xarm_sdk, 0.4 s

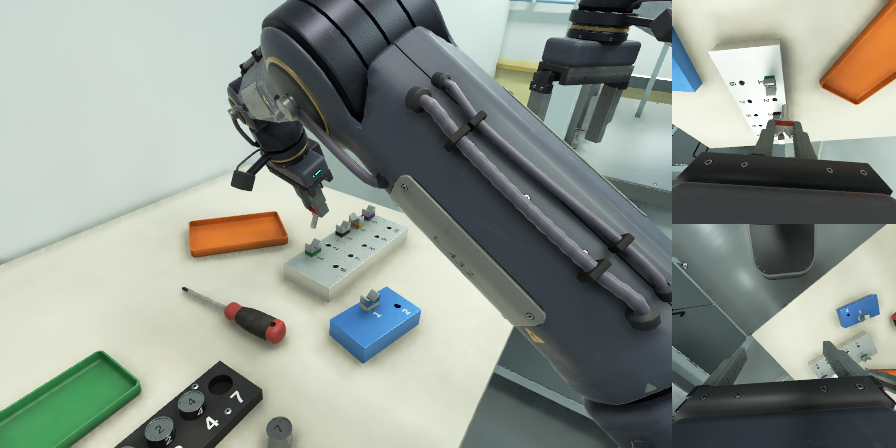R 445 -27 277, 0 0 -100, 0 100 0, 110. L 650 254 112, 19 -42 -89, 94 35 4, 24. Camera 56 470 444, 79 -34 -50, -37 -93 4
right.set_servo_cartesian([444.7, -26.7, 276.9, -179.9, -0.1, -180.0])
right.set_gripper_position(850)
left.set_servo_cartesian([650.3, 253.8, 111.7, 177.6, 27.4, 109.4])
left.set_gripper_position(187)

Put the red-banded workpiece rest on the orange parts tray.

right.set_servo_cartesian([444.9, -26.6, 276.9, -180.0, -0.1, -180.0])
left.set_servo_cartesian([679.8, 291.5, 100.3, 177.1, 1.0, 91.7])
left.set_gripper_position(4)
